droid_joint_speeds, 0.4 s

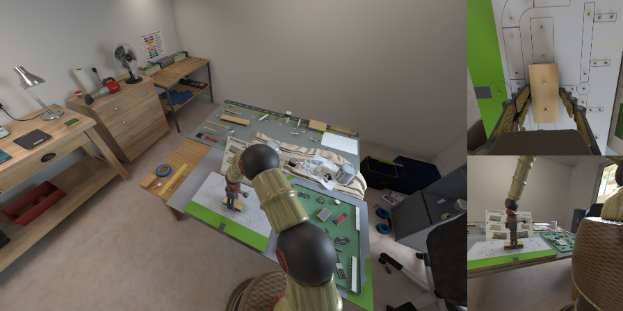R joints -27 39 32 83 -1 26 -43, 554 261 61, -1 -1 -100, 94 -33 0, 64. Torso joints 269. Base. Camera 58 205 1051, 67 8 -74, 12 -99 0

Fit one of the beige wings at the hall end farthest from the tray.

[0.03, -0.23, -0.03, 0.15, -0.04, 0.11, 0.07, 0.55, 0.000, 0.000, 0.000, 0.000]
